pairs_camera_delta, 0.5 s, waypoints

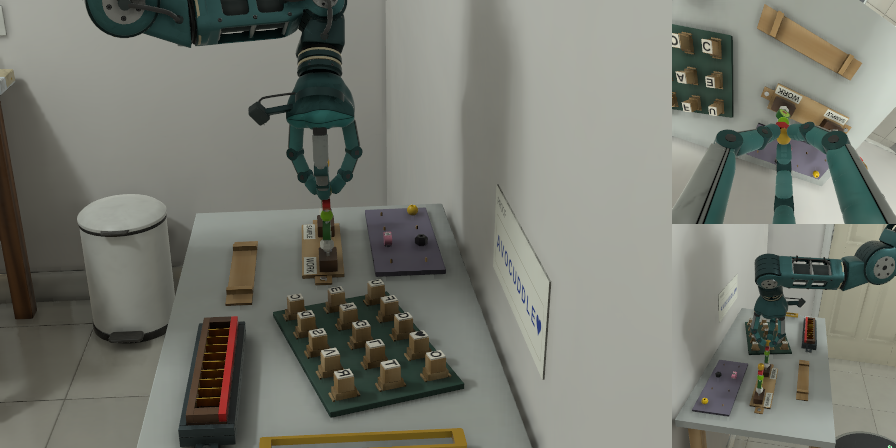R -16 -54 1310, 4 91 40, 4 -40 91, 12, tips 0 -14 152, 12 7 152, -13 8 152. Base. Camera 601, -3 -92 -40

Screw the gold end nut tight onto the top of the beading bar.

position x=+0 y=+0 z=-1 rotation rx=+2.0 ry=+57.6 rz=+25.7 grip=-12 thumb thumb_x=+0 thumb_y=+12 thumb_z=-6 index index_x=-16 index_y=-10 index_z=-10 middle middle_x=+15 middle_y=-9 middle_z=-9 | base forward=+0 left=+0 turn_left=+0.0
